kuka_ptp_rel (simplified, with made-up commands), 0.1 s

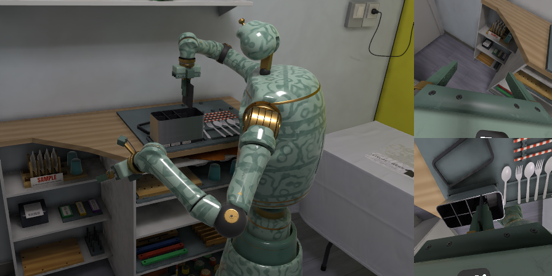R joints 110 54 -77 120 -123 133 -106, 413 -228 208, 0 0 -100, -81 -59 0, 2. L joints 17 52 -1 122 -138 69 160, 535 298 92, 71 -41 -57, -49 -87 1, 110. Torso joints 274. Base. Camera 103 1429 782, 11 -90 -42, -99 -15 7

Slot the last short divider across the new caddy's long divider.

R: PTP_REL {A1 -0.77, A2 -0.35, A3 0.39, A4 1.03, A5 0.06, A6 -0.43, A7 1.29}
R: GRIP(0.0)
